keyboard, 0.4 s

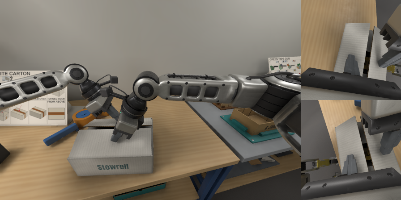R -114 282 245, -51 86 -2, -4 0 100, 0. L -127 282 341, 51 86 3, 4 1 -100, 0. Base. Camera 423, 0 50 87, 100 0 0

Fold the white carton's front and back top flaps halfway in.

R> d4 f18 w3 L> a4 f19 s3
